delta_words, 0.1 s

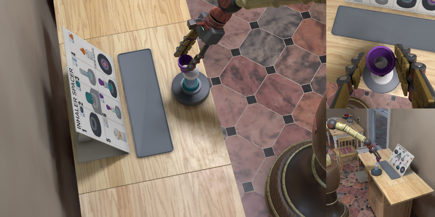R 34 1490 942, -48 85 -21, -41 0 91, 50. Camera 2612, -3 89 45, 100 3 0

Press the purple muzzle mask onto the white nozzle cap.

R right 6 down 2 away 3 close 10
